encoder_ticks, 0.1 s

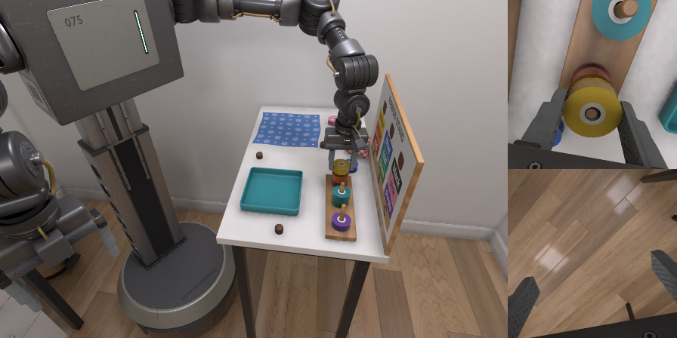R joints 111 44 -114 113 -76 10 157, 484 -315 1048, 0 0 -100, 0 100 0, 110. L joints 84 40 -110 78 -65 1 -104, 563 373 870, 0 0 -100, -80 -60 0, 49. Torso joints 807. Base. Camera 878 -301 1451, -55 54 -63, 73 68 -6
3307,2548,753,3335,1185,2161,3839,110,3008,2501,792,2933,1303,2055,861,49,807,0,0,2048

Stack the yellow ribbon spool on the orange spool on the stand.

3307,2548,753,3335,1185,2161,3839,110,3002,2499,791,2926,1309,2054,858,45,807,0,0,2048
